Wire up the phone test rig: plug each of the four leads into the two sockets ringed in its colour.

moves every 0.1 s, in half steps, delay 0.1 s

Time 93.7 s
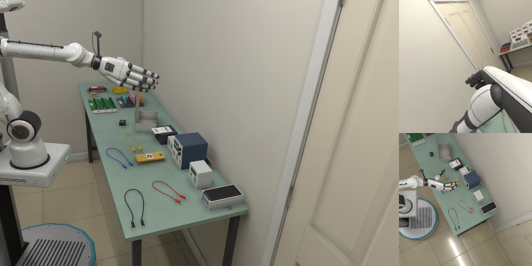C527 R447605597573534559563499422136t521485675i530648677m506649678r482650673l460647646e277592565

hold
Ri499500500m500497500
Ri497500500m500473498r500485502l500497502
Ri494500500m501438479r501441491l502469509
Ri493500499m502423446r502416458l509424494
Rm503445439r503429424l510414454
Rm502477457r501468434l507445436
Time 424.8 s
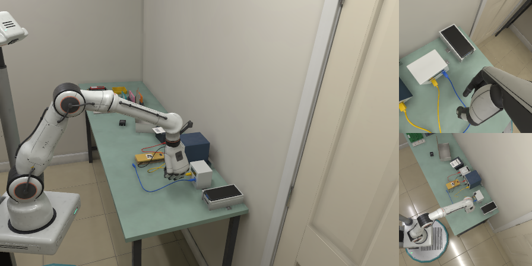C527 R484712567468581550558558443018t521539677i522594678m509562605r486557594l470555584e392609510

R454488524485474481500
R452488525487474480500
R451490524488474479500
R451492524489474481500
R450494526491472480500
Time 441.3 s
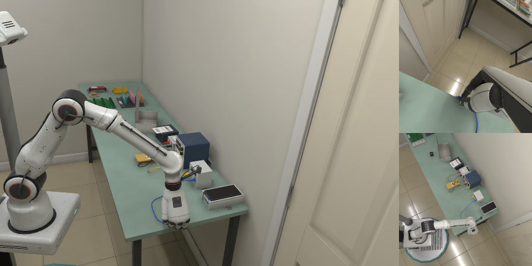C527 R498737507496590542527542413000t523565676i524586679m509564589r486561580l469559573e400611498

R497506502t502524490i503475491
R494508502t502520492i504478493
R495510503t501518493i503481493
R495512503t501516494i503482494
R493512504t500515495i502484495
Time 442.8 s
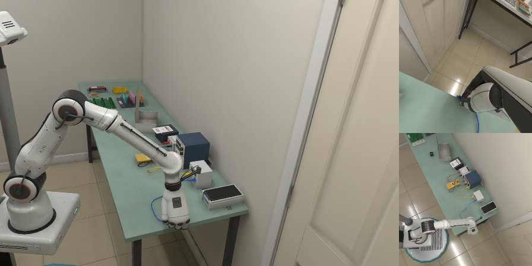C527 R498737508496591542527541413000t522564676i522587679m510564589r485561579l468560572e400611498

hold
hold
hold
hold
hold
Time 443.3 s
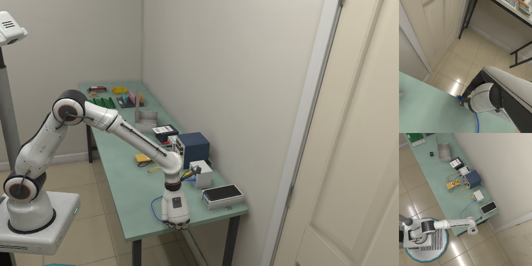C527 R498738508496591542527541413000t522565676i522588679m510564589r485561579l468560572e400611498

R493512507
hold
R491514508
R491514508t499510497
R491514508
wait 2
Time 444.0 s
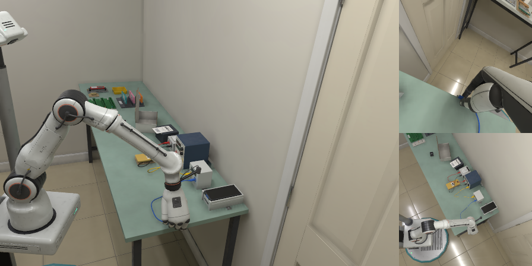C527 R498738508496591542527541413000t520564677i522587679m510564589r485561579l468560572e400612498

hold
hold
Rt503512496
hold
hold
hold
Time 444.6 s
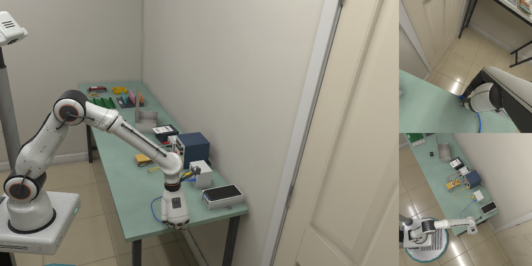C527 R498739509496591542527542413000t519563677i522587679m510564589r485561579l468560572e400612498

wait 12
Rt504512496i502487496
hold
hold
hold
hold
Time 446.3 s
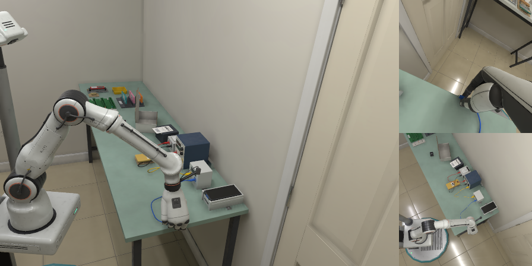C527 R498739509496591542527542413000t520563677i522586678m510564589r485561579l468560572e400612498

hold
hold
hold
hold
hold
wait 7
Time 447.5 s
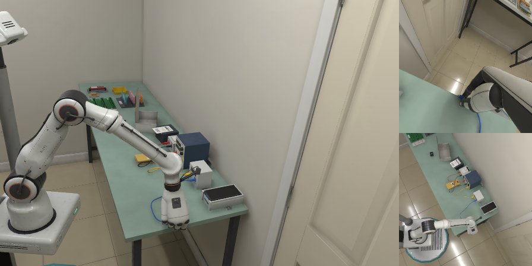C527 R498739509496591542527542413000t521563677i522586678m510564589r485561579l468560572e400612498

hold
R497502502
R497500499
R497498499
R497496499
hold
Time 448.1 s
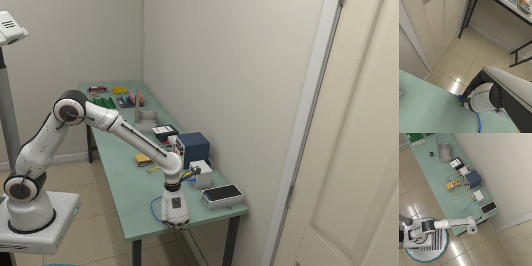C527 R498739509496590542527542413000t520563677i522586678m510564589r485561579l468560572e400612498

R499496498
hold
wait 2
R497490499
R498480501
R501476509
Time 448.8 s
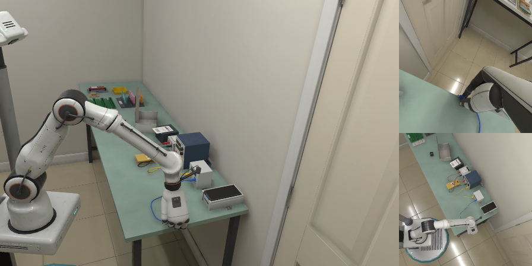C527 R498737509496590542527542413000t520563677i522586678m510564589r485561579l468560572e400611498

R506478520t503513495i501488496
R511482531
R511486538
R510488537
R510490532
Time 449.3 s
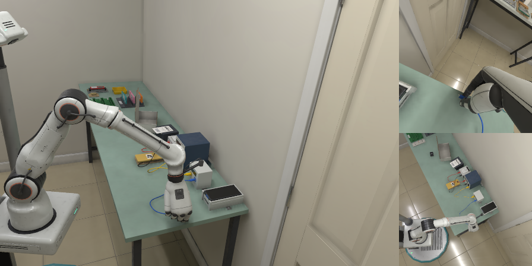C527 R500732516496591542527542413000t520563677i522586678m510564589r485561579l468560572e400612500

R507492522
R503496515
hold
R500496500
hold
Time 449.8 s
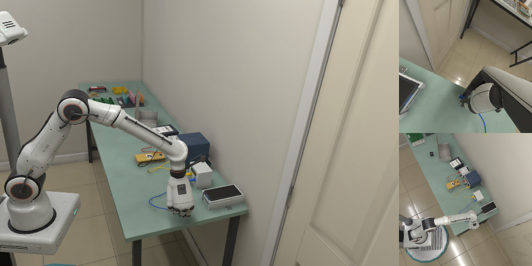C527 R502731521495591542527542413000t520563677i522586678m510564589r485561579l468560572e401613502

hold
R500498500t504517494i503485496m500500501r500500501l501499501
R501498502t505530487i504473490m500499503r500499502l501499502
R501500502t507541480i507462483m500499502
R501500502t507541480i507461483r500501500l501500500
R501498504i507461482m500501499r500501499
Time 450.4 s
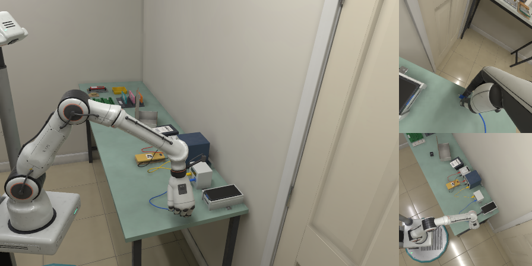C527 R502731521496590542527542413000t520564676i522586678m510563591r485560581l469559573e401613503

Ri507460482
R500498500r500500499
hold
hold
hold
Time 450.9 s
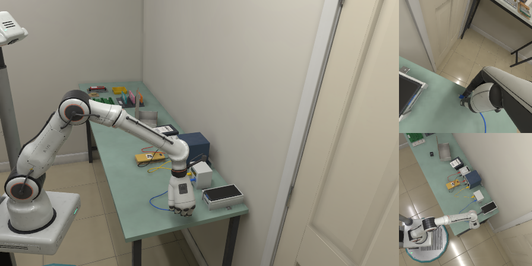C527 R503731522496590542527542413000t520565676i522586678m510564590r486561580l469559573e402613503

R500496500506500501500
R501496502509500503500
R502494503517500508500
R504492507527500511500
R507492507531500513500
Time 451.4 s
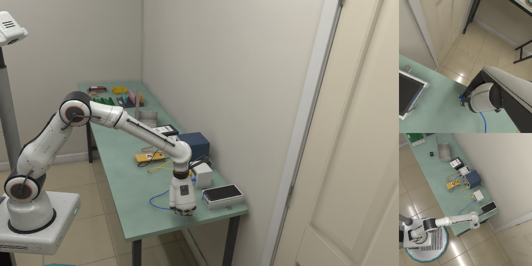C527 R503730523492586551525551418000t520565676i522586678m510564590r486561580l469559573e403614502

R507492507533500514500
R510492508536500514500
R510492508535500513500
R512496511535500513500
R515498514536500514500
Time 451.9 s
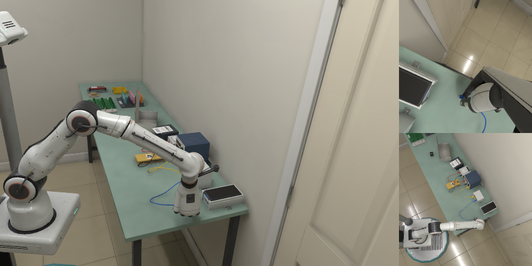C527 R506728527482564574516576438000t520565676i522586678m510564590r486561580l469559573e411619496

R517500518536500514500
R520500518535500513500
R522504522536500514500
R525506522535500513500t509539480i507461482m499500499
R523506523532502512500
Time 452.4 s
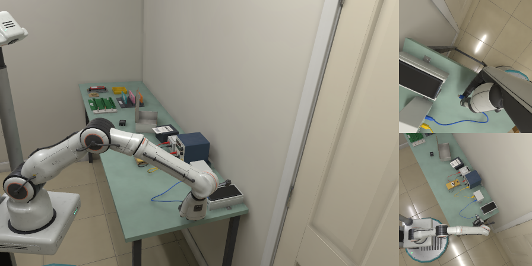C527 R511727534475535590505594465000t520565676i522586678m510564590r486561580l469559573e423632490

R519504521529502511500
R516504516524500510500
R512504514519500507500
R507502510512502504500
R503502505508502502500
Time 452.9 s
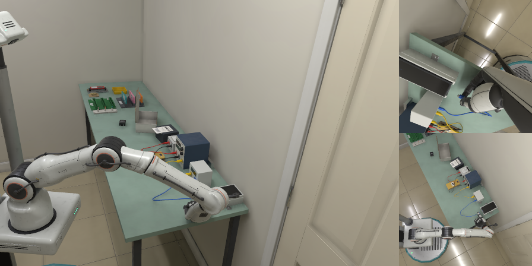C527 R516727539473512596496599487000t521565676i524587678m509564589r486561580l469559573e433648487

R501498502
hold
R499498498500500500500
hold
hold
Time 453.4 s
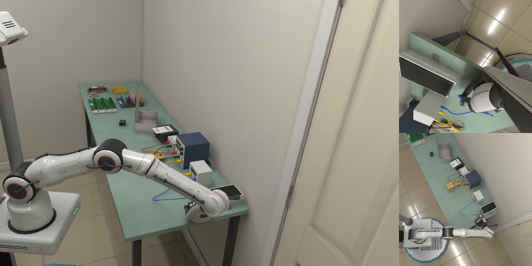C527 R517727540473509596496599489000t521565676i524587678m509564589r486561580l469559573e434650487

hold
R505502504
R513506505503500501500t509539480i505460482
R517508508
R516506506504500502500
R514502507
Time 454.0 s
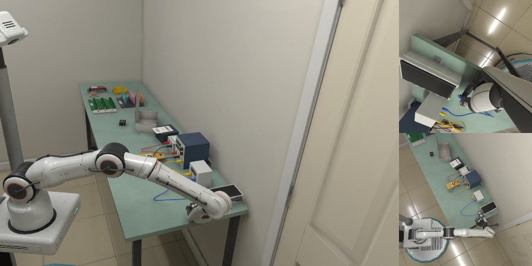C527 R519729541473508596495599490000t521565676i524586679m509564589r486561580l469559573e436654487

R511502505503500501500
R508500504
R506500501
R503498501
hold
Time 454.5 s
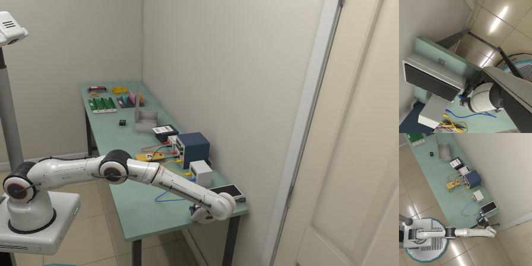C527 R523729542473507596494599492000t521565676i524586679m509564589r486561580l469559573e439661488

hold
hold
R500496500
R501496502
R502496503
R502498503t510539480
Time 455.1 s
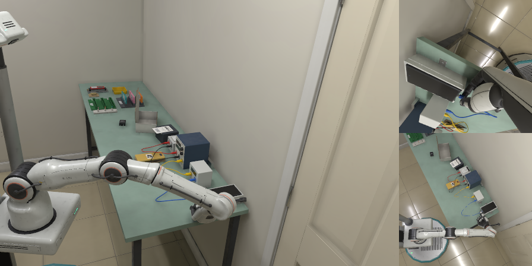C527 R523729542473506596494599492000t521565676i524586679m509564589r486561580l469559573e439661488

R504498502
R506496501
R506496501
R507494503500500500500
hold
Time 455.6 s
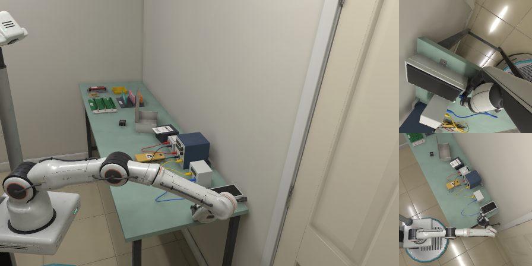C527 R524729543473506596494599492000t520566676i524587679m509564589r486561580l469559573e439663488

hold
hold
R502496499
R498496497t513539480i506460482
R495496496
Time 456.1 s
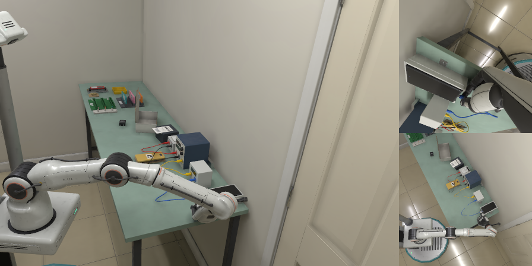C527 R524729543472506596493599491000t520566676i524587679m509564589r486561580l469559573e439664488

hold
R496500501
R494502502
R497500502
R501498502
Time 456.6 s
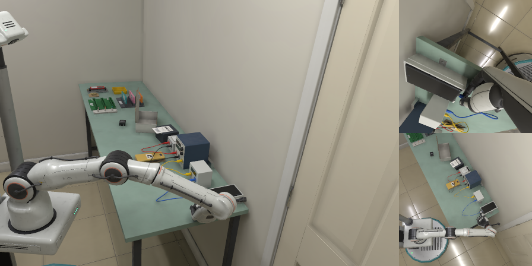C527 R523730543473506596494599492000t522565676i522586678m509564589r486561580l469559573e439662488

R503498501
R504498502
R504496502
R504496502
R504496502
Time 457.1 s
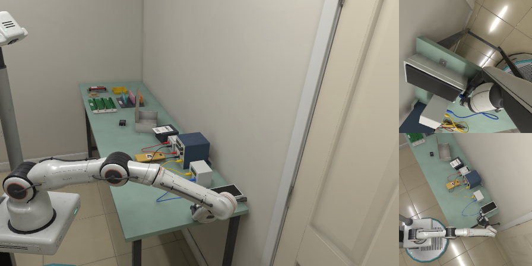C527 R523729543472506596493599491000t521565676i522587678m509564589r486561580l469559573e439663488

hold
hold
R500496500
R497496499
R494496499
R493496497
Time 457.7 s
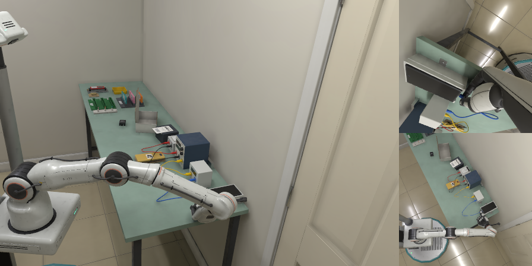C527 R523729543472506596493599492000t522565676i522587678m509564589r486561580l469559573e439663488

R492496496
R493496493t509539480
R495496496
hold
hold
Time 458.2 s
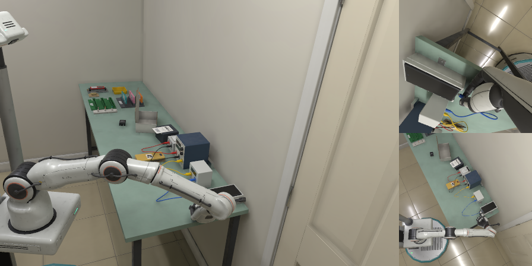C527 R522729542473506596494599492000t522565676i522586678m509564589r486561580l469559573e438660488

hold
R499498498500498493500
R499496498501494487500
R499494498501492487500
R499498498500492486500
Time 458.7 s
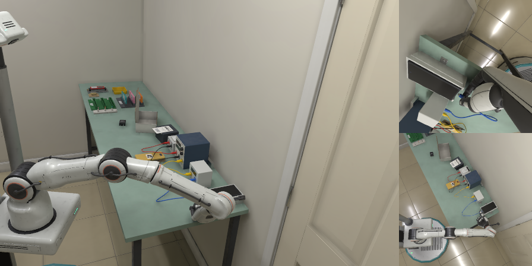C527 R522729542470508595500600492000t522565676i522586678m509564589r486561580l469559573e438659488

R499498498500492486500t508539480
R499496498500492486500
hold
hold
hold
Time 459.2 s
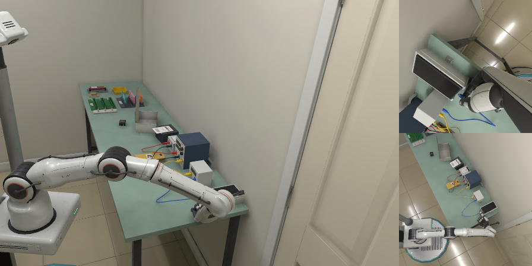C527 R522729542465511593511599492000t522565676i522586678m509564589r486561580l469559573e437658488

R500496500
R504496502502500499500
R504496502
R503498501
R503496501
R504496502
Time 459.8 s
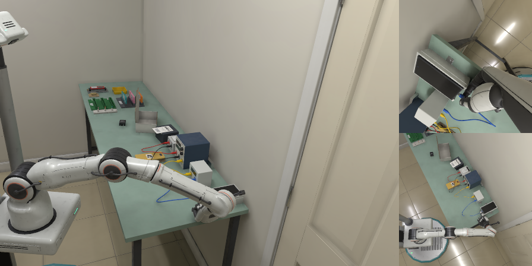C527 R523729542465511593511599493000t522565676i522587678m509564589r486561580l469559573e438659488

R504496502t507539480
R504496502500500500500
hold
hold
hold
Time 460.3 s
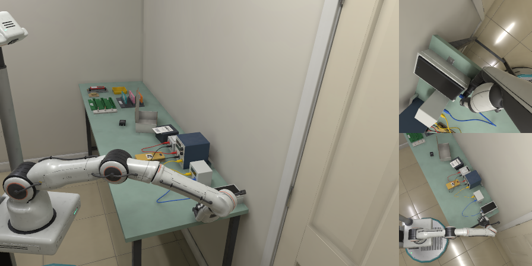C527 R524729543465511593510599492000t521565676i522587678m509564589r486561580l469559573e438661488

R504494502500502500500
hold
R506496501500500500500
R506496501
hold
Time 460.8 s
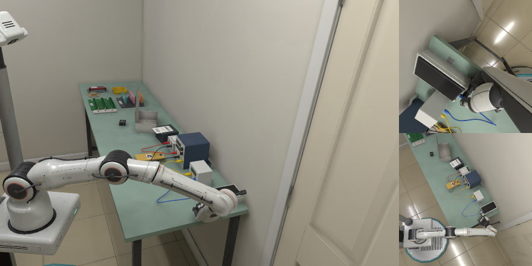C527 R524729543465511593509599492000t521565676i522587678m509564589r486561580l469559573e439662489

hold
hold
R506496501
R507496503
R507496503
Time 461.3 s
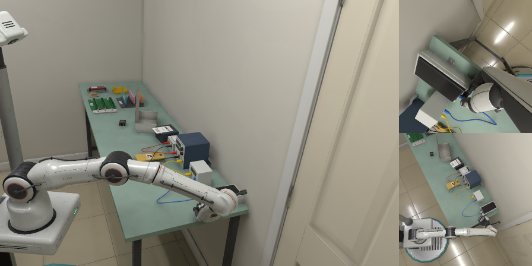C527 R524729543465511593509599492000t519565676i522587678m509564589r486561580l469559573e439663489

R508494502
hold
R507494503t508538481
hold
R507494503502500499500
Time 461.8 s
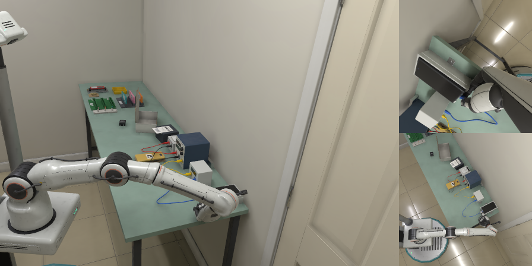C527 R525729543465511593509599491000t517566676i522587678m509564589r486561580l469559573e439664489

hold
hold
R504494502499502503500
R504496502497504507500
R504496502497504509500
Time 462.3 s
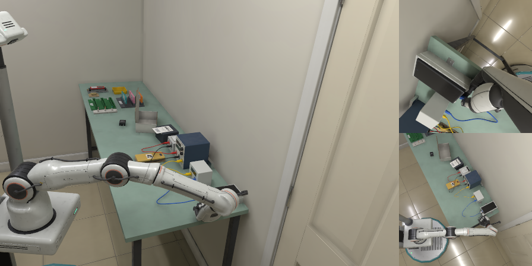C527 R525729543466511593505599490000t517566675i522587678m509564589r486561580l469559573e440664489

R504496502495502511500
R502498503496504512500
R501496502496504512500
R501498502496504512500
R499498503498504511500
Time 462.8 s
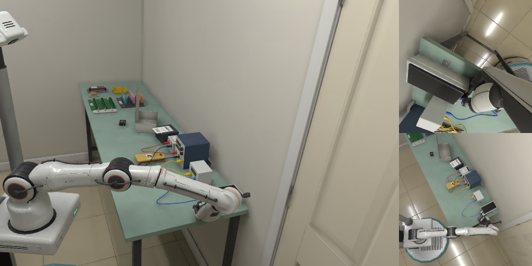C527 R525729543468512594493599485000t515566675i522587678m509564589r486561580l469559573e441670490

hold
hold
R501496502500500500500
hold
hold
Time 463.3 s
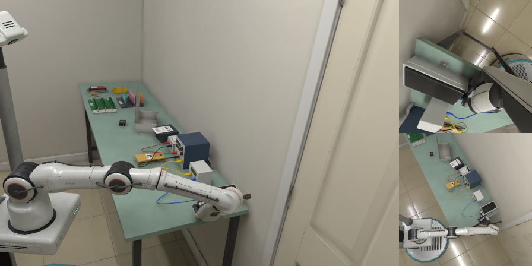C527 R525729544469512594489598484000t515566675i522587678m509564589r486561580l469559573e442674490

hold
R498494501502502499500
R496494501
R494496499500502500500
R494498499500504500500
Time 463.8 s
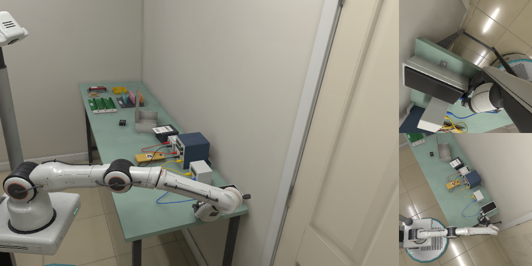C527 R525729544470512595489598484000t516566675i522587678m509564589r486561580l469559573e441672490

R494496499
R493494497501502497500
R493494497
R494494499500502500500
hold
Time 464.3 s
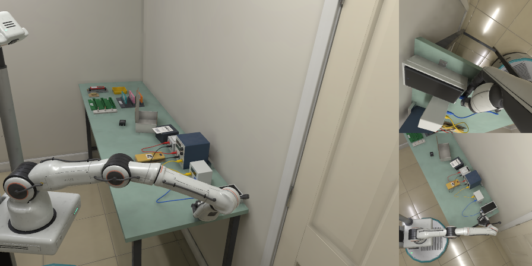C527 R524729544472512595489598485000t518566676i522587678m509564589r486561580l469559573e440666490

R496496498
hold
hold
hold
R497498499
R500500500
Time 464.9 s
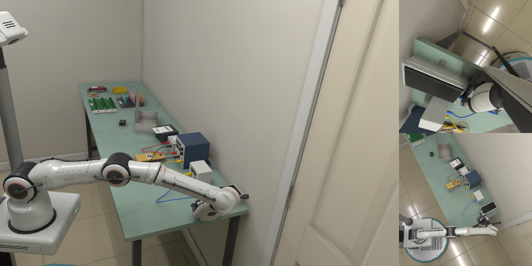C527 R524728543472512595489598485000t518566676i522587678m509564589r486561580l469559573e440665490

hold
R499500498
R497498499
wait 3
Rt504520492i503478493
Rt500501500i500499500
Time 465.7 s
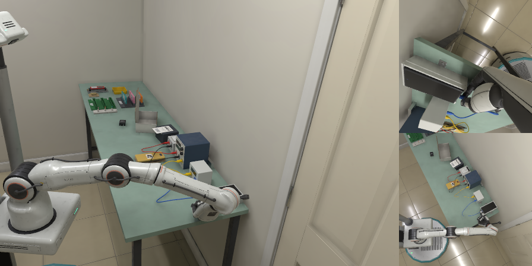C527 R524729544472512595489598485000t518566676i522587678m509564589r486561580l469559573e440666490

Rt500499500i500501500
Rt500499500i500501500
Rt500498499i500501499
Rt500498499i500502499
Rt500496499i499503499
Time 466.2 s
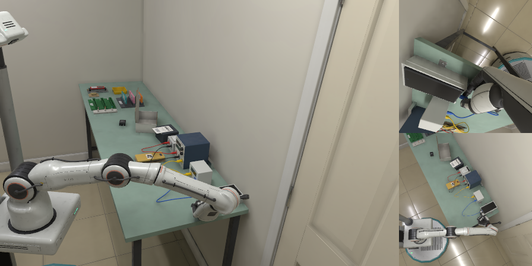C527 R524729544472512595489598485000t518563676i522590679m509564589r486561580l469559573e440666490

Rt500497500
Rt502493501i499500500m500498506r500499502l501498503
R499496498t502490501i500497500m500499506r501495505l501496505
R498496497t503491501i501495500m500498511r500497509l501498507
R497496495i501494500m500501507r500499505l500499504
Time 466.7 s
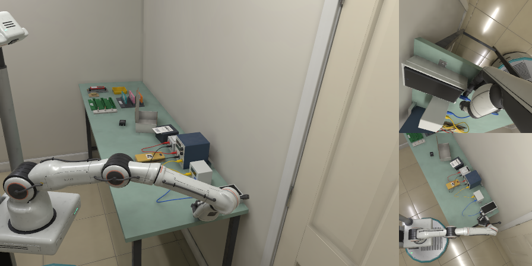C527 R524729544472512595489598485001t519555676i521592678m509562593r486559582l469557575e440666490

R498496494i501494500m500501506r500500503l500500503
Ri500495500m500500503r500500503l500500502
R499498496m500500503l501500502
Ri500497499r500500503l501500502
Rm500500502r500500503l501500502
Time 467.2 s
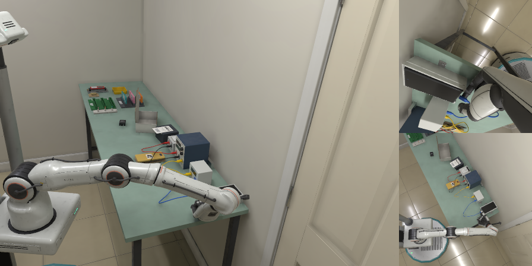C527 R524728543472512595489598485002t521550676i522586679m509562602r486557590l469556581e440666489

Rl500500502
hold
hold
Rt501509499
hold
hold
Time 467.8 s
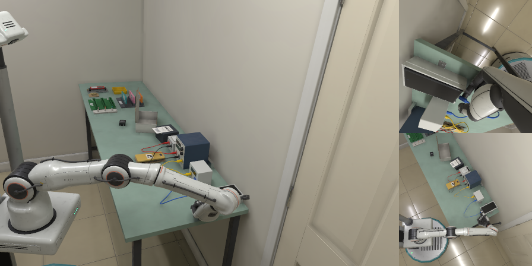C527 R525728542472512595489598485000t521551676i522584678m509562604r486557593l469556584e440666489

hold
Rt500503500
Rt500504500
hold
Rt500504499i500499500
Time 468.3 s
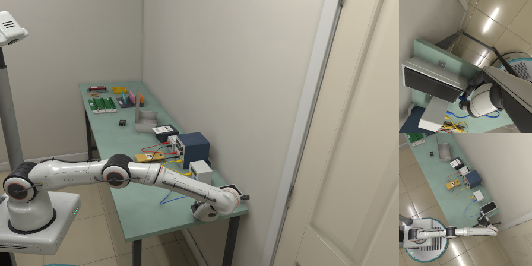C527 R525728542472512595489598485000t522558676i522585678m509562604r486557593l469556584e440666489

Rt499503498
Rt499503497
hold
hold
Rt501500500i501493498m500500501l501500501
